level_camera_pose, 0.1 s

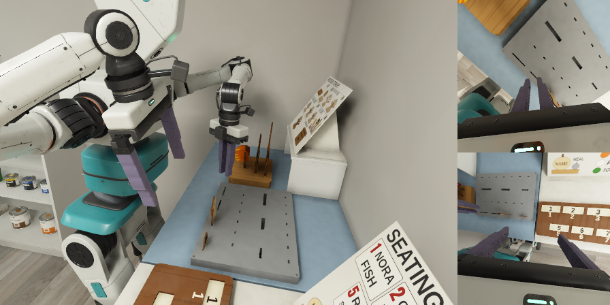R -107 250 468, 22 95 21, -20 25 -95, 128. L 17 407 811, 0 100 0, 72 0 -69, 18. Base. Camera 531, 3 39 92, 100 -7 0
R473563367522595521480525405128 L504602453500600500572500431018 B500500500

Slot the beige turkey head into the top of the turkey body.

L501602440500600500583500444018
